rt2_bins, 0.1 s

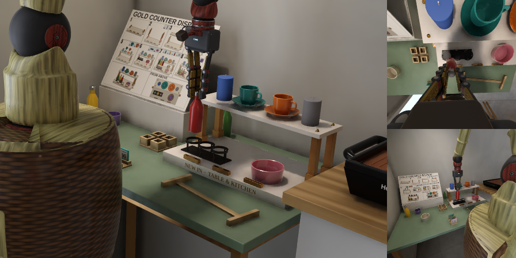R 526 -148 193, 0 1 -100, -27 -96 -1, 19. Base. Camera -961 -854 635, 85 41 -32, 45 -89 5

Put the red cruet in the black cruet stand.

0 127 112 128 128 128 128 228 128 128 128
